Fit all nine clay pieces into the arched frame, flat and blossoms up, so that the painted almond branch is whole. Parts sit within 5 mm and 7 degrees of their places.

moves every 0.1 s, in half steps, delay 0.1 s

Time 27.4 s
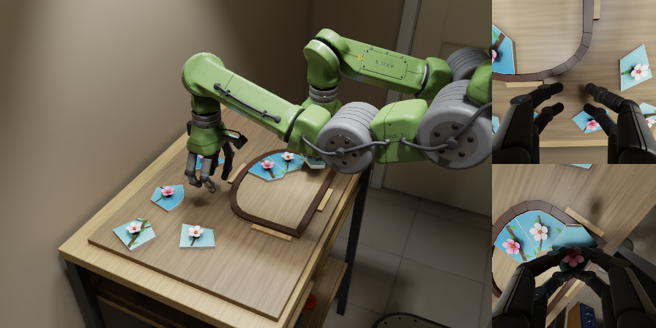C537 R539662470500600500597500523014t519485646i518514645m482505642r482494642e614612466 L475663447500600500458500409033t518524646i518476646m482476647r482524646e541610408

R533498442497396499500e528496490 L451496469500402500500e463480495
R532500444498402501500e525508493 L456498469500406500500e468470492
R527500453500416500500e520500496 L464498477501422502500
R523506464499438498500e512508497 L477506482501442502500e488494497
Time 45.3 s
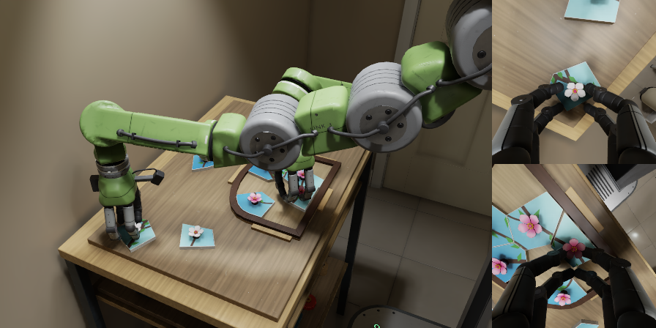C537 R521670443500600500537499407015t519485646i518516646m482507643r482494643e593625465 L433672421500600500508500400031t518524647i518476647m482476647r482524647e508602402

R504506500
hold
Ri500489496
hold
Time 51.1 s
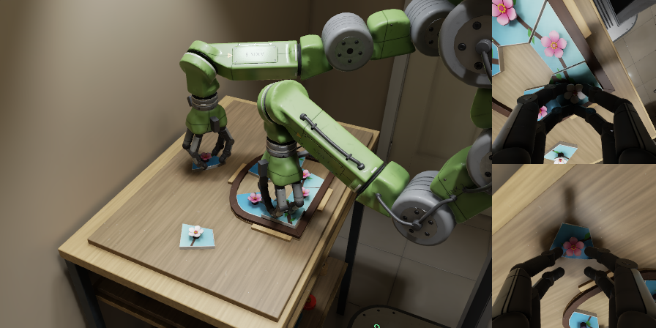C537 R473671479500600500586500551032t518476647i518524646m482524647r482476647e549596475 L513670431500600498545498411014t518516645i518486645m482495642r482506641e571631387

R504510500 L505508498e501500497
R502506499 L504506498e502502499
L504504498
R504500500 L502504499
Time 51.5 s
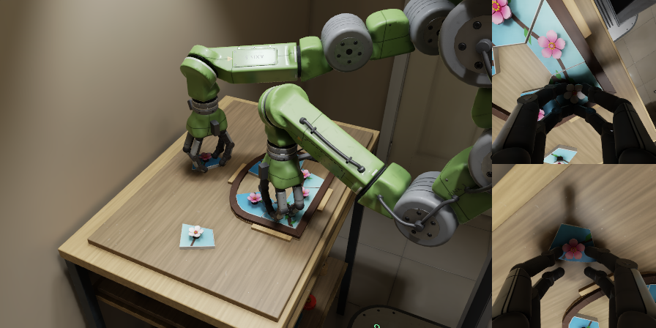C537 R473673479500600500586500551031t518477647i518524646m482524647r482476647e549596475 L513671431500600498545498411013t518515645i518486645m482495642r482506641e572631387

Rt500499500
hold
hold
L502498499
hold
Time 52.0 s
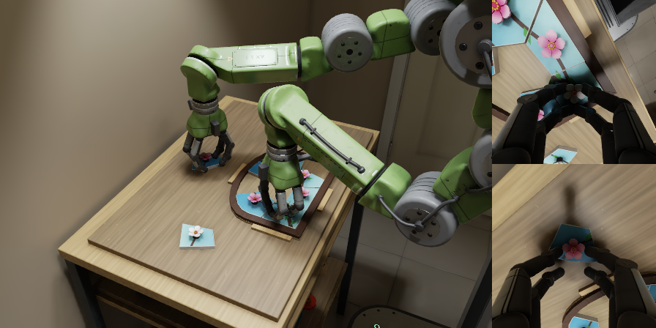C537 R473673479500600500586500551032t518476647i518524646m482524647r482476647e549596475 L513671431500600498545498411013t519515645i518486645m482495642r482506641e572631387

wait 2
Rt500502500i500498500m500498500r500503500 L501500502t500487494i500518493m500510495r500490495
Rt500508500i500493500m500492500r500508500 Lt500495498i500507498m500504498r500496498
Rt500512500i500488500m500488500r500511500 Lt500501500i500499500m500499500r500501500
Rt500504499i500495499m500495499r500505499 Lt500501500m500498500r500502500
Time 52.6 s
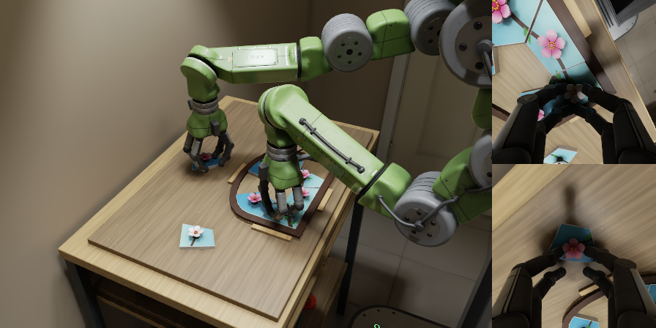C537 R473673479500600500586500551024t518480647i518521646m482520647r482480647e549596475 L513671431500600498545498411014t519516646i518486645m482494642r482506642e572631387

Rt500510496i500485495m500485494r500515494 Lt500501500i500498500m500498500r500502500
Rt500516492i500477489m500479489r500522489 Lt500502500i500498500m500498500r500502500
Rt500513495i500482493m500484493r500516493 Lt500505500i500494500m500494501r500506501
Rt500507498i500491497m500499500r500501500 Lt500508501i500492501m500489503r500511503
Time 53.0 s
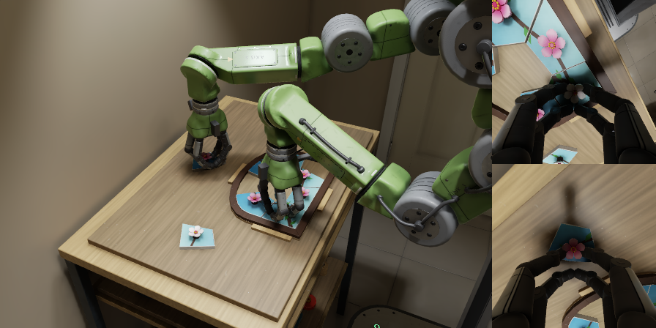C537 R473673479500600500586500551014t518485646i518515646m482506642r482495642e549596475 L513671431500600498545498411018t519518646i518484645m482492642r482509642e572631387

Rt500506498 Lt500508501i500490502m500488504r500512504
Lt500508501i500491502m500490503r500510503
R503496501 L502498499i500491502m500494502r500506502
R502486499 L503490501t500504501m500495501
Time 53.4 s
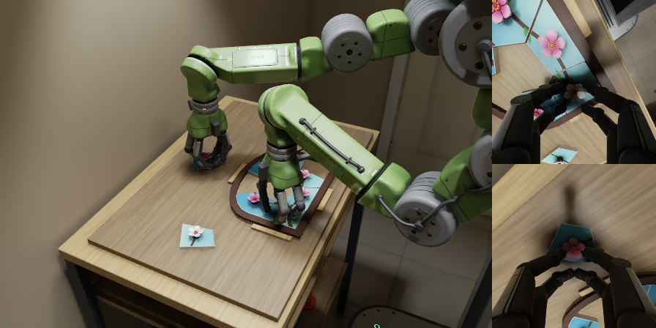C537 R473673479500600500586500551015t518485646i518516646m482507643r482493643e549596475 L513671431500600498545498410033t519527646i518477645m482480646r482521646e572631387

R502470499 L503478501t500501500i500497501m500498500
R502456499 L503464501t500494498i500509498m500506498r500494498
R504450500500504500500 L500458500t500487497i500519495m500516495r500485495
R509462496500518500500t500508496i500488495m500496498r500504498 L489468496500502500500t500497501i500502501m500498501r500502501
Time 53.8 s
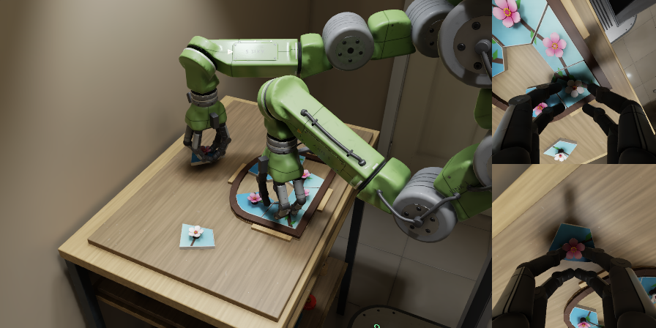C537 R473667479500600500586500550015t518485646i518516646m482507643r482493643e550595475 L513666431500600498545498411033t519525646i518477646m482480645r482520645e571629387

R513478490500534500500t500510496i500485494m500494497r500507497 L474482492500506500500t500501502i500496502r500507502
R521492482500560500500t500512495i500483493m500491496r500509496 L455492487500512500500
R526496475500582500500t500514494i500481491m500489495r500511495 L436496484500516500500
R533500470500596500500t500516494i500478490m500487494r500513494 L427498482500518500500
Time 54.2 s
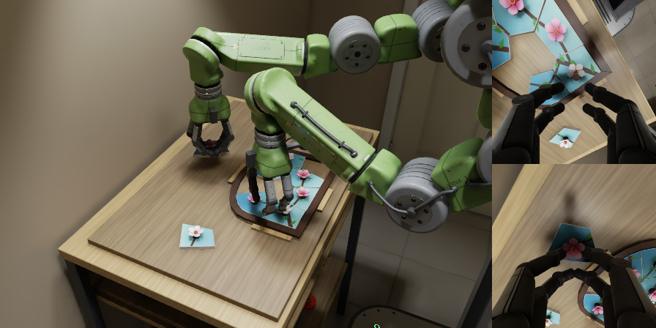C537 R476662476500600500598500518015t518485646i518515646m482506642r482495642e553597474 L506663429500600498539498408030t519523647i518477647m482477647r482523646e568626389

R534498468500604500500t500516493i500477489m500486493r500514493 L423498479501518502500
R536498467500608500500t500518492i500476489m500485492r500515492 L421498478501518502500
R536498467499608498500 L421498478501520502500
R535500470499608498500 L421498478501520502500
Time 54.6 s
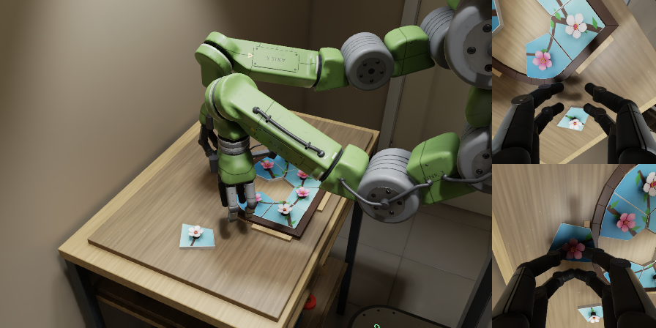C537 R483662469499600501583501445014t518485646i518515645m482506642r482495642e560605471 L488663424500600499526499403031t519524647i518477647m482476647r482524646e557624393

R532500469500606500500 L421498478501518502500
R533500470500604500500 L421498480501518502500
R532500473499596498500 L428498481501518502500
R525504478499576498500 L446502486501514502500
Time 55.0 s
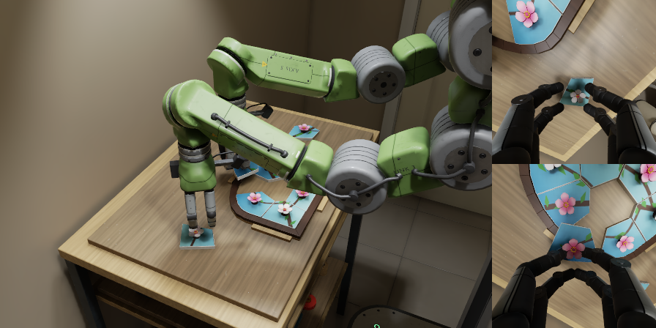C537 R489662462499600501521501402014t518485646i518515645m482506642r482495642e566611468 L471663419501600499512499401031t519524647i518476647m482476647r482524646e543621396

R520510485500554500500 L464508492501510502500
R512516493500530500500 L482516495
R505522498 L495520498
R503520501 L503520501
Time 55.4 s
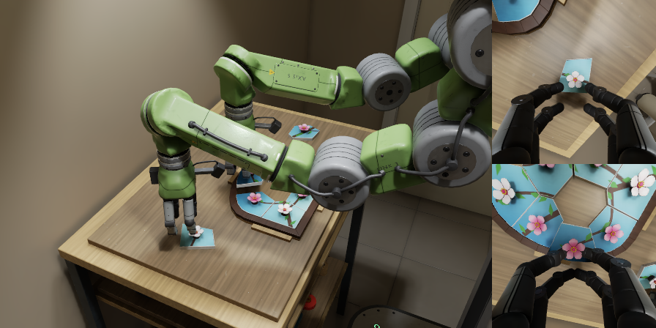C537 R492665459500600501486501401014t518485646i518515645m482506642r482495642e569615467 L464666417501600500506500400031t519524647i518476647m482476647r482524646e536619396

R503514501 L503512501
R503506501 L503506501
hold
R503498501
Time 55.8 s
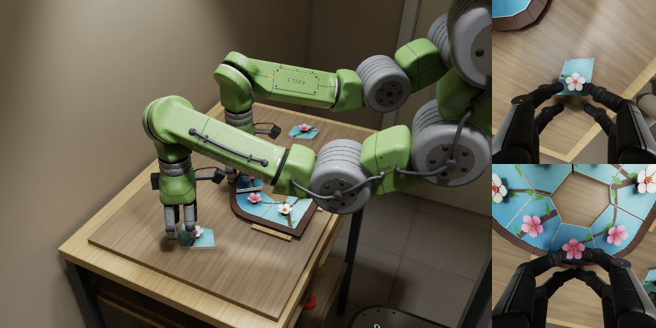C537 R492668459500600501486501401014t518485646i518515645m482506642r482495642e569616467 L463668417500600500506500400031t519524647i518476647m482476647r482524646e536621396

hold
R503498501500502500500
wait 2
L505498502
hold
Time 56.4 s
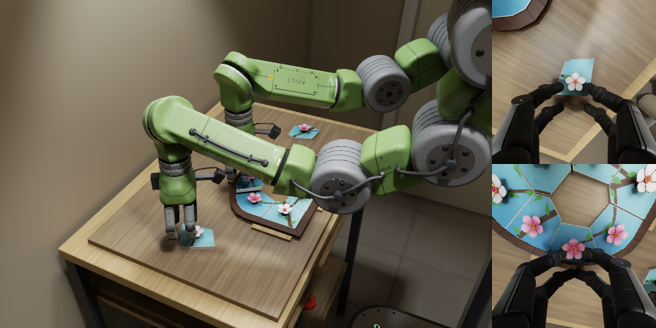C537 R492668459500600501486501401014t518485646i518515645m482506642r482495642e569616467 L463668417500600500506500400031t519524647i518476647m482476647r482524646e536621396

hold
hold
R504500500 L502500499
L501504497
R505502502501500502500 L502506499500502500500
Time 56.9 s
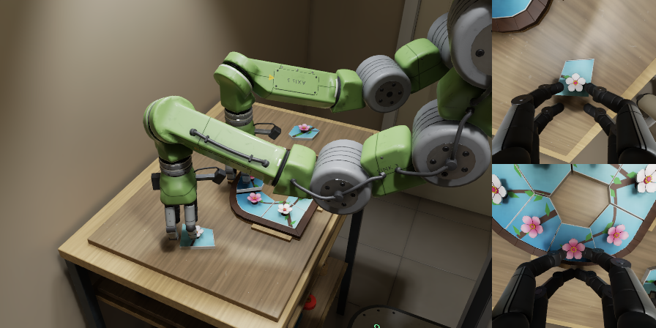C537 R493669459500600501486501401014t518485646i518515645m482506642r482495642e569616467 L464669417500600500506500400031t519524647i518476647m482476647r482524646e536621396

R503504503 L502508499
R503506501 L503510501
R503504501 L503510501
R504506500 L503508501
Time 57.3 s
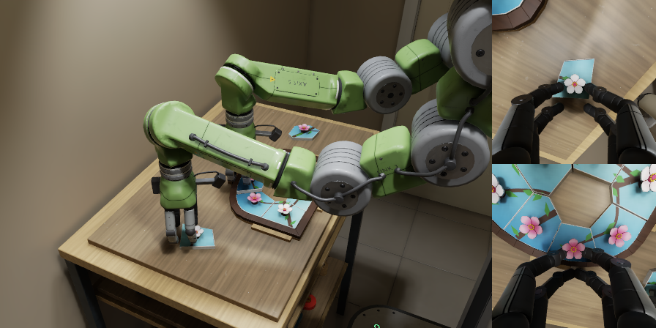C537 R493670459500600501486501401014t518485646i518515645m482506642r482495642e569616467 L464671417500600500505500400031t519524647i518476647m482476647r482524646e537621396

R502508499 L502508499
R502506499 L503506501
R503504501
L504500500
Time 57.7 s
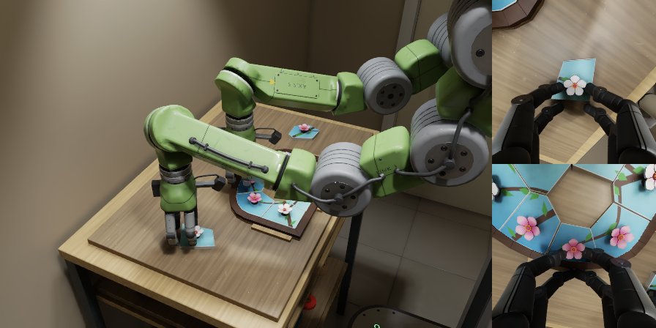C537 R493671459500600501486501401014t518485646i518515645m482506642r482495642e569617467 L463673417500600500505500400031t519524647i518477647m482476647r482524646e537622396

Lt500500499i500499500
hold
Li500499500
R503500501500500500500t500514494i500480492m500488494r500512494 Lt500498500i500502500m500503500r500498500
Rt500505498i500492498m500495498r500505498 Lt500493500i500507500m500508500r500493500
Rt500499500i500501500m500501500r500499500 Lt500489500i500511500m500511500r500489500
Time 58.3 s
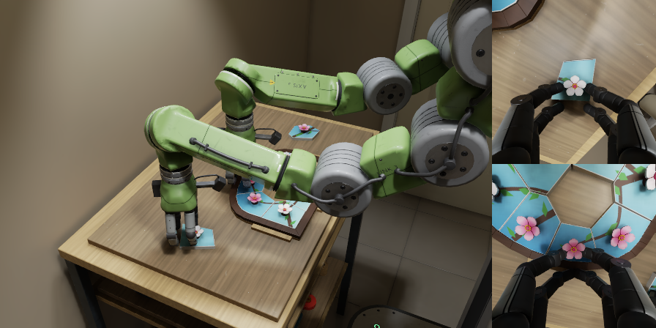C537 R493672459500600501486501401014t518486646i518515645m482506642r482495642e569617467 L464673417500600500505500400030t519523646i518477646m482477647r482523646e537622396

Rm500501500r500499500 Lt500499500i500503499m500504499r500497499
Rt500498500i500502500m500502500r500498500 Lt500494497i500510496m500511495r500490496
Rt500498500i500502500m500502500r500498500 Lt500488494i500519491m500518491r500483492
Rt500495500i500505500m500506500r500494500 Lt500489496i500516494m500514494r500486494
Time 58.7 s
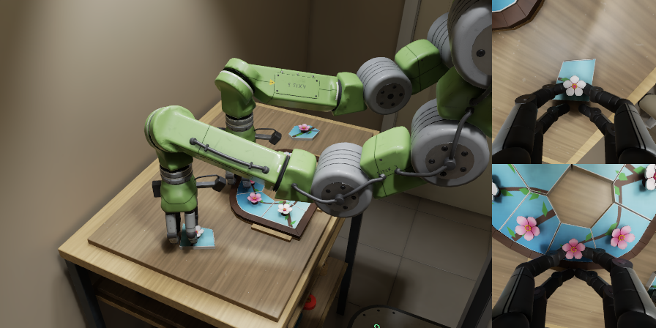C537 R493672459500600501486501401018t518483646i518517645m482508643r482493643e569617467 L464673417500600500505500400017t519517645i518484645m482488644r482513644e537622396

Rt500491500i500509501m500511502r500488502 Lt500494499i500508498m500503500r500497500
Rt500490501i500511501m500512503r500487503 Lt500494498m500499501
Rt500492501i500510502m500510503r500490503
Rt500497501i500509502m500506502r500494502 L503496501t500494498m500501500
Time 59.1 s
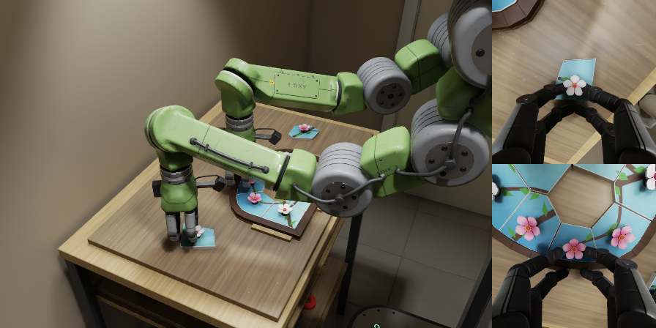C537 R493672459500600501486501401032t518475646i518523645m482519645r482481645e569617467 L464673417500600500505500400016t519516646i518484645m482494643r482508643e537622396

R502488499i500504501m500504501r500496501 L503484501
R502476499t500502500i500499501m500499500r500501500 L503470501
R503462501t500507498i500489498m500492498r500508498 L503458501
R505456502500502500500t500511496i500483495m500485495r500515495 L505452502500504500500
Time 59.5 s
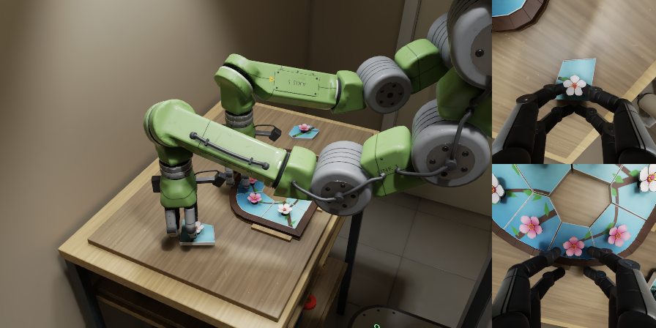C537 R492668459500600501486501401036t518474647i518526647m482522646r482478646e569616467 L464669417500600500505500400016t519516646i518484645m482494643r482508643e537621396

R511466510500508500500t500501500i500499500m500502500r500498500 L515462509500516500500t500493498i500510497m500502499r500497499
R518480521500516500500i500506502m500508502r500492502 L530478518500532500500t500491497i500513496m500505498r500495498
R526492534500526500500 L549490531500558500500t500489495i500515494m500507496r500493496
R535498546500534500500t500498501i500504501 L564496542500578500500t500487494i500518492m500509495r500491495
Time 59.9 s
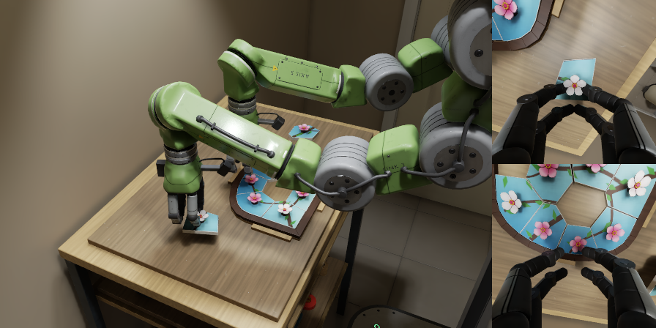C537 R495662462500600501477501403028t518477646i518522646m482521646r482479646e570615468 L468663420500600500488500401015t519516646i518485646m482494643r482507643e538619396

R541498554500540500500 L574498549500592500500t500486494i500520491m500511494r500489494
R545498557500544500500 L579498551500598500500t500485493i500523489m500513493r500487493
R545498557500546500500 L582498552500600500500
R545500557499546498500 L580500552499602498500t500483493i500524489m500514493r500485493
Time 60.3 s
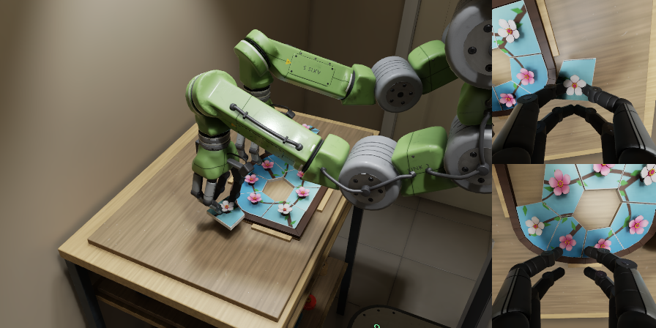C537 R503662473500600501449500414032t518476647i518524647m482524646r482477646e577619472 L483662430499600500428500431014t519515645i518485645m482495642r482506642e549620397

R543500558499546498500 L580500552499602498500
R543500558502546499500 L579500551500600500500
R543500558502544499500 L579498551502600499500
R545500557500544500500 L580498552501602497500
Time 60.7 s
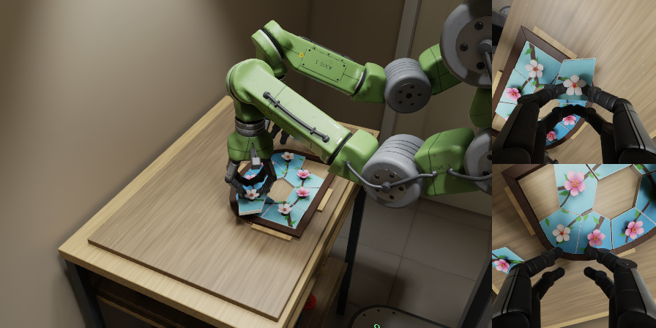C537 R512662486500600501423500436032t518476647i518524647m482524646r482477647e585622476 L500662441499600500400499499014t519515646i518485645m482495642r482506642e559619396

R544498555500546500500e531500515 L579498551499602498500e513496501
R542500556500546500500 L581500550500600500500
R543500558500546500500 L579500551502600499500
R545500557500544500500 L581500550501600497500
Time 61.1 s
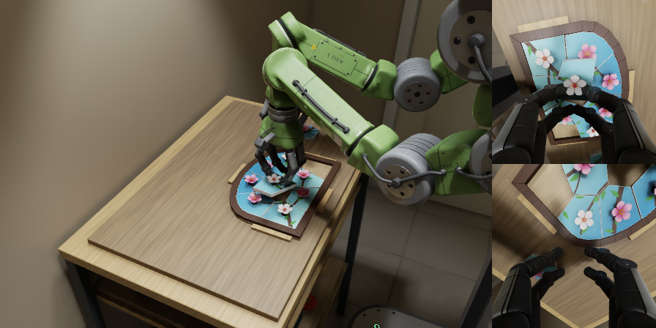C537 R521663498500600500406500466032t518476647i518524647m482524646r482477647e592623479 L517662453499600500427500568014t519515646i518485645m482495642r482506642e565618396

R544498555502544499500 L579498551501602497500
R542500556501544497500 L579500551502600499500
R540500552500544500500 L575498548502596499500
R539500549500540500500 L571498543500590500500
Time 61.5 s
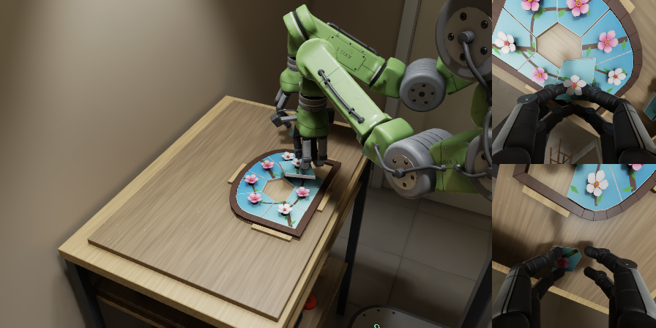C537 R530662511500600500400500498032t518476647i518524647m482524646r482477647e597625482 L534663464500600500493500600014t519515646i518485645m482495642r482506642e568615397

R532504538502532499500 L556504534500570500500
R521510528502522499500 L539510524502550499500
R511516515500512500500 L521516513501528497500
R504520505 L508522503502510499500
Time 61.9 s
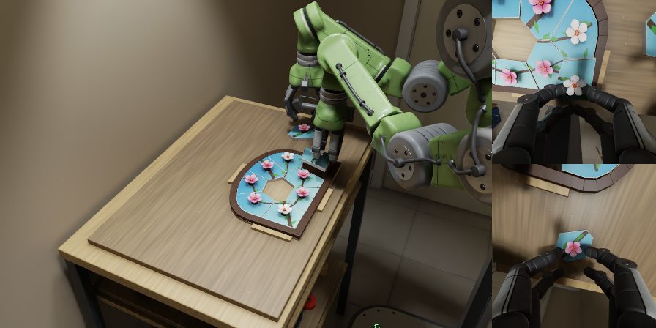C537 R536664519500600500402500520032t518476647i518524647m482524646r482477647e600626483 L544664471500600499540501592014t519515646i518485645m482495642r482506642e570614399

R501520497 L502520499t500485493i500521491m500512494r500488494
R501514497502500499500 L501514497t500490496i500513495m500505498r500496498
L501506497t500493498i500509497m500501500r500499500
hold
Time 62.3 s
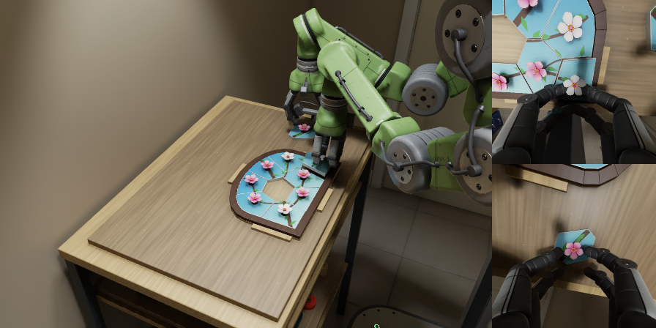C537 R536668519500600500402500521032t518476647i518524647m482524646r482477647e600628483 L545668471500600500541500591014t519515646i518485645m482495642r482507643e570616399

R501500497e505476498 Lt500492497e498480501
R501500497
hold
Le499490503
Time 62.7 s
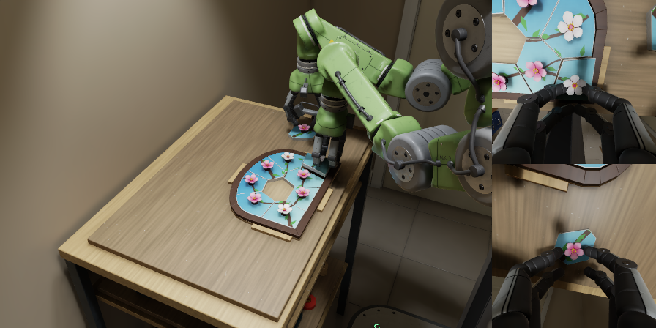C537 R536668519500600500402500521032t518476647i518524647m482524646r482477647e601625483 L545668471500600500541500591015t519516646i518485646m482494643r482507643e570615399

hold
hold
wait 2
L501500497
R500498496 L500500496
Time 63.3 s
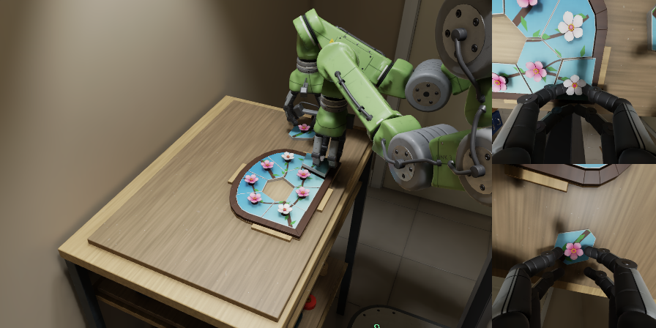C537 R536668519500600500402500521032t518476647i518524647m482524646r482477647e601626483 L545668471500600500541500591015t519516646i518485646m482494643r482507643e570614399

hold
R501498497
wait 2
R502500499
R502504499 L501500497502500499500
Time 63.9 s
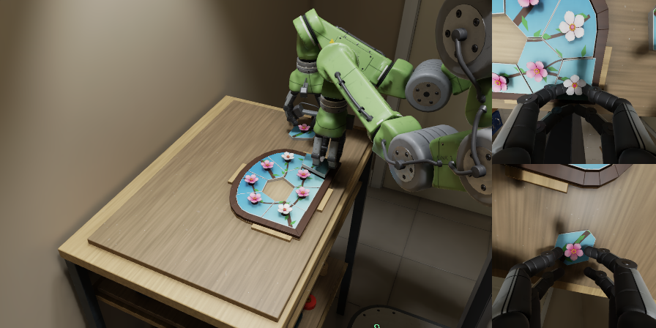C537 R536668518500600500402500521032t518476647i518524647m482524646r482477647e601626483 L544668471500600500541500591015t519516646i518485646m482494643r482507643e570614399

R502506499 L500502496504500498500
R502508499 L500504496
R502510499 L499504498
R501510497 L500506500
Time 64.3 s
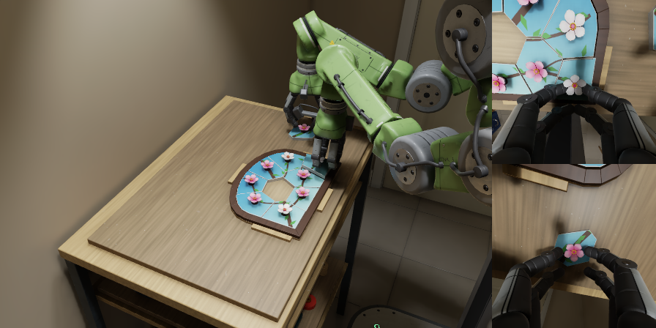C537 R536670519500600500402500521032t518476647i518524647m482524646r482477647e601626482 L544669471501600501541498591015t519516646i518485646m482494643r482507643e570615398

R501510497 L502506499
R502510499 L503506497
R502508499 L503506497
L501506497
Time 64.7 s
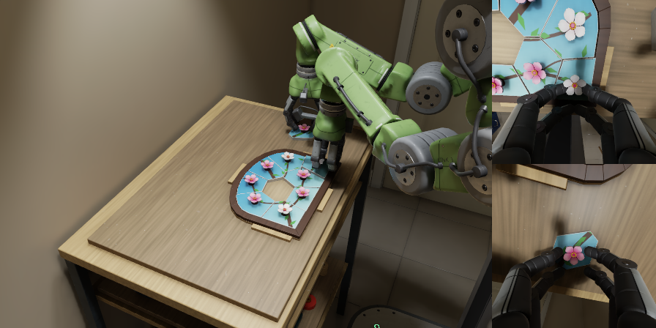C537 R536672519500600500402500521032t518476647i518524647m482524646r482477647e602627482 L544670471501600501541498591015t519516646i518485646m482494643r482507643e570615398

R501500497 L502506499
hold
Lt500491496i500512496m500504498r500496498
Lt500489495i500514495m500507497r500493497
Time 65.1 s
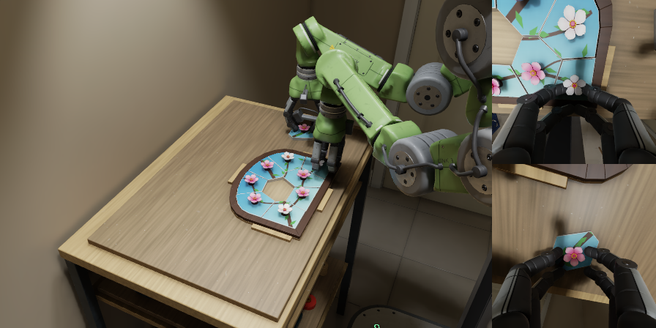C537 R536673518500600500402500521032t518476647i518524647m482524646r482477647e602627482 L544671471501600502541498591015t519515646i518485646m482494643r482507643e570616398

Lt500487495i500517494m500509496r500490496
L502498499t500486494i500519493m500511495r500489495
Lt500485494i500520493m500511495r500489495
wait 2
Ri500501500
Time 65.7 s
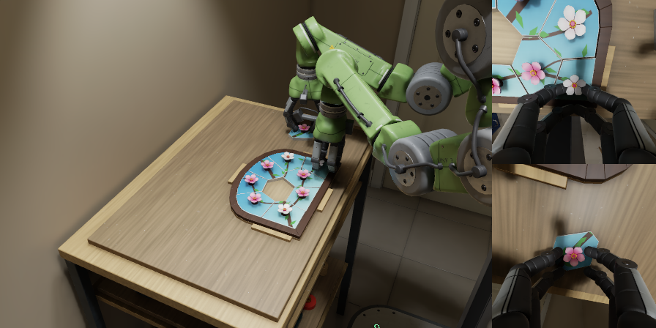C537 R536673518500600500402500521032t518476647i518524646m482524646r482477647e602627482 L545671471501600501541499591014t519515646i518485646m482495643r482506643e570616398

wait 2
Lm500510495r500490495
Rt500502500i500499500m500499500r500501500 Lt500487495i500517494m500508496r500492496
Rt500507500i500493500m500493500r500507500 Lt500495498i500507498m500503498r500497498
Rt500511500i500488500m500489500r500511500 Lt500501500i500499500m500498500r500502500
Rt500503500i500497500m500498500r500502500 Lt500501500m500497500r500503500
Rt500506498i500491497m500491497r500509497 Lt500501500i500498500m500497500r500503500
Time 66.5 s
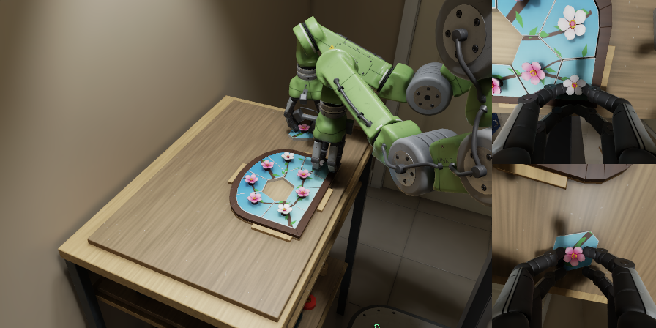C537 R536673518500600500402500521021t518482647i518519647m482518647r482482647e602627482 L545671471501600501541498591016t519516647i518484646m482494643r482507643e570616398

Rt500512494i500483492m500484492r500516492 Lt500502499i500498500m500497500r500503500
Rt500516493i500478490m500479490r500522490 Lt500504500i500495501m500495501r500505501
Rt500514494i500481492m500486494r500515494 Lt500508500i500491500m500488502r500511502
Rt500515494i500480492m500490496 Lt500505501i500490501m500487503r500512503
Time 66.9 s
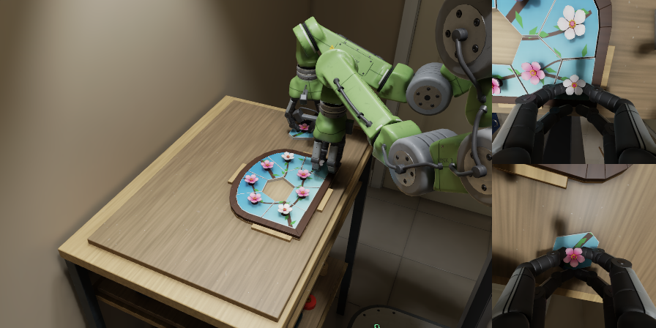C537 R536673519500600500402500521014t518485646i518515645m482506641r482494642e602627482 L545671471501600501541498591021t519519646i518482646m482490643r482511643e570616398

Rr500510496 Lt500503500i500491500
Li500493501m500494502
L501490497
L501480497r500502500
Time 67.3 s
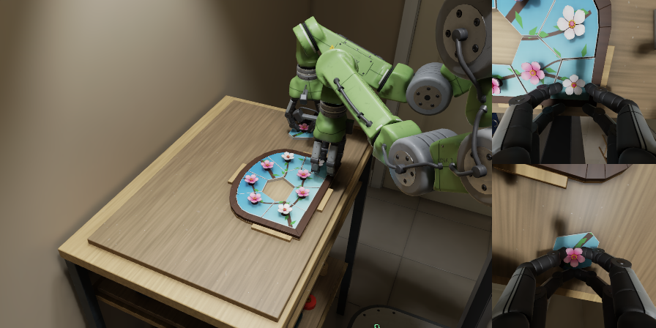C537 R536673519500600500402500521014t518486646i518515645m482506642r482495642e602627482 L545671471501600501541498591034t519524647i518474646m482478646r482522646e570616398

L501466497i500502500
L498460496i500504500m500499500
R501486497 L485466487500494500500i500505500
R503472497 L472478475500486500500
